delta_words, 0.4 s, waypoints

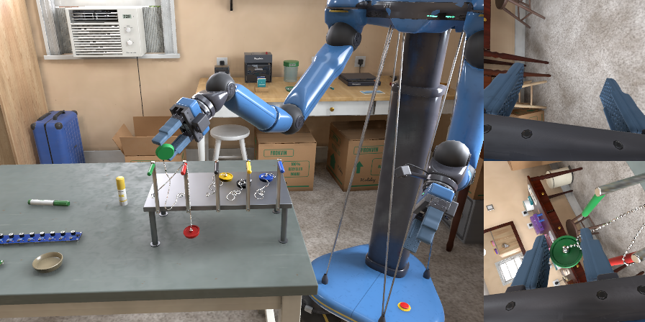R -177 325 822, -55 45 -70, 28 89 35, 39. L 378 498 703, -48 64 -59, 12 72 68, 94. Camera 636, 0 40 92, 100 0 0

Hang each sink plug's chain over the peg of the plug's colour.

R left 80 down 11 near 15 tipaway 0 close 3 L right 0
